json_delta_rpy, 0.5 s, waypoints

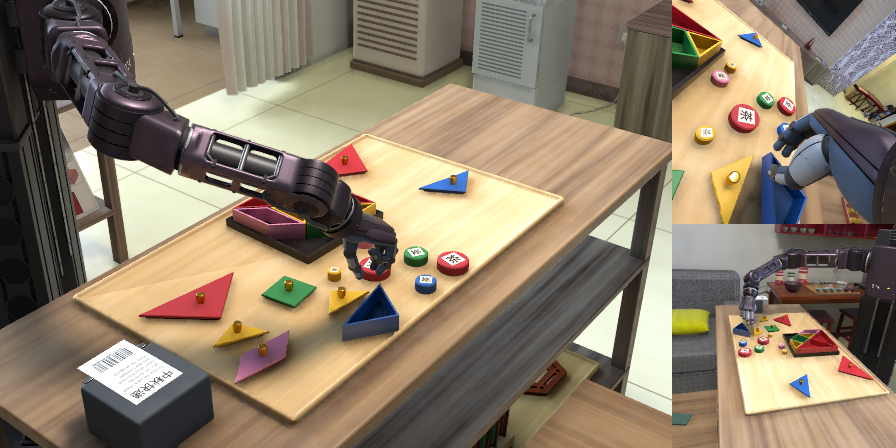R 526 -433 71, 2 3 -100, 86 51 3, 17, tips 13 24 104, 20 54 105, 5 54 105, -9 34 55, -18 33 50. Base. Camera 459 -1608 838, 1 86 -51, 100 -2 -1

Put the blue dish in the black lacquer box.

{"arm": {"position": {"x": 33.0, "y": -40.7, "z": -13.7}, "rotation": {"roll": -2.2, "pitch": 2.0, "yaw": -14.9}, "thumb": {"thumb_x": 0.1, "thumb_y": 0.1, "thumb_z": 0.0}, "index": {"index_x": 0.0, "index_y": -0.1, "index_z": 0.0}, "middle": {"middle_x": 0.0, "middle_y": -0.2, "middle_z": -0.1}, "ring": {"ring_x": -0.1, "ring_y": 0.3, "ring_z": -0.4}, "little": {"little_x": 0.5, "little_y": 0.0, "little_z": -0.6}}, "base": {"forward": 0.0, "left": -0.1, "turn_left": 0.0}}
